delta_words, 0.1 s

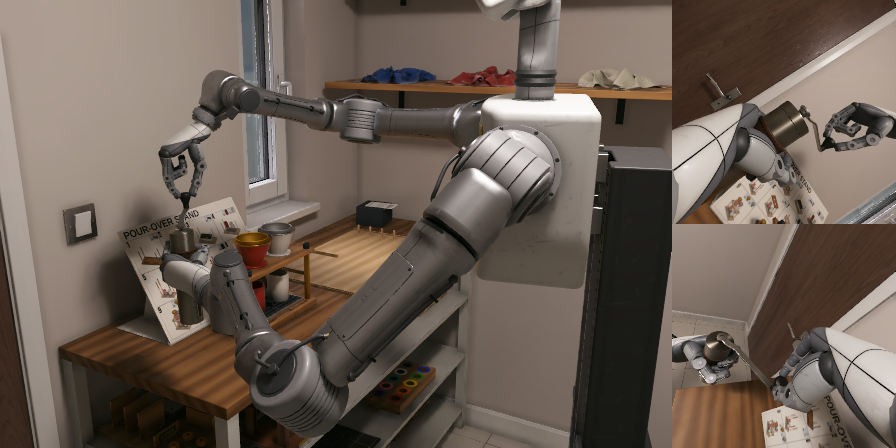R -324 305 1339, 5 100 -4, -93 3 -38, 6, tips 16 35 133, 17 67 135, 7 48 68, -11 47 60. L -304 402 1264, -3 -15 99, 99 9 4, 0, tips 18 -41 121, 22 -45 100, 6 -33 92, -9 -28 80. Base. Camera 1564, 0 27 96, 100 1 0

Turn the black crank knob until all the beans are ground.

R right 9 down 1 tipright 1 close 6t499517494i503484496m500499500r500499500 L left 2 up 2 near 2 tipaway 1 ccw 1t509456477i498498457m499490465r502484471 B500500500
